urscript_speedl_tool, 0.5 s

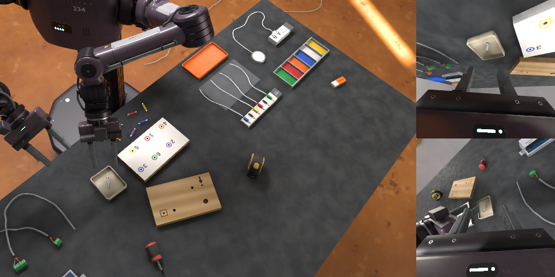R -261 1024 515, 71 58 -40, -70 48 -53, 60. L -143 1093 534, 16 74 -65, 97 0 24, 46. Camera 1185, 12 86 50, 99 -14 0

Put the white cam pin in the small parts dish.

speedl(in_tool([0.000, 0.001, 0.000, 0.00, 0.01, 0.00]), a=5) # right
rq_move(117) # right
speedl(in_tool([-0.010, 0.000, -0.046, 0.00, 0.00, 0.00]), a=5) # left
rq_move(117) # left
